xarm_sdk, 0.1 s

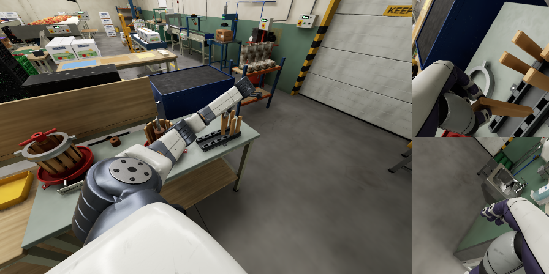R 491 -426 549, 0 0 -100, 100 0 0, 96, tips 15 -12 123, 21 106 124, 4 106 125, -13 107 122, -28 104 102. L 610 503 206, -21 11 -97, -45 -89 -1, 0, tips 15 -36 124, 17 -58 125, 7 -44 69, -10 -40 61, -21 -40 55. Head 50 43. Camera 104 64 649, 48 56 -68, 76 -65 0
right.set_servo_cartesian([490.8, -425.7, 548.5, -180.0, 0.0, 90.0])
right.set_gripper_position(850)
right.move_thumb(14.9, -12.0, 123.1)
right.move_index(21.1, 105.6, 124.2)
right.move_middle(3.9, 106.3, 125.3)
right.move_ring(-12.5, 106.7, 121.6)
right.move_little(-28.1, 104.4, 102.2)
left.set_servo_cartesian([609.8, 502.8, 205.8, -179.7, 13.8, -26.6])
left.set_gripper_position(0)
left.move_thumb(15.5, -36.3, 123.5)
left.move_index(16.9, -57.9, 124.9)
left.move_middle(6.6, -44.0, 69.3)
left.move_ring(-9.7, -40.0, 61.3)
left.move_little(-20.7, -40.0, 55.3)
head.move(49.6, 42.5)

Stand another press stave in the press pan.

right.set_servo_cartesian([490.7, -426.0, 548.4, -180.0, 0.0, 90.0])
left.set_servo_cartesian([587.8, 506.4, 215.8, -180.2, 13.9, -36.2])
left.move_thumb(17.1, -51.1, 118.2)
left.move_index(18.7, -43.7, 119.3)
left.move_middle(6.6, -44.0, 66.3)
left.move_ring(-9.7, -40.0, 58.3)
left.move_little(-20.9, -39.4, 54.2)
head.move(49.5, 42.5)
